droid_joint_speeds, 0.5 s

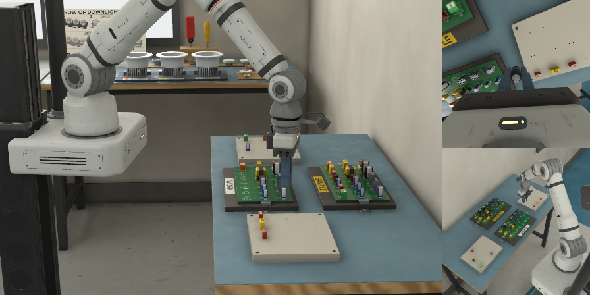R joints 23 43 93 0 43 -17, 599 -228 96, 1 -1 -100, -9 -100 1, 20. Torso joints 546. Base. Camera 670 -1866 680, -13 95 -29, 99 13 -1

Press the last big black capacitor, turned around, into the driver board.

[-0.29, -0.15, 0.31, 0.00, -0.16, -1.26, 1.00, 0.000, 0.000, 0.000, 0.000]
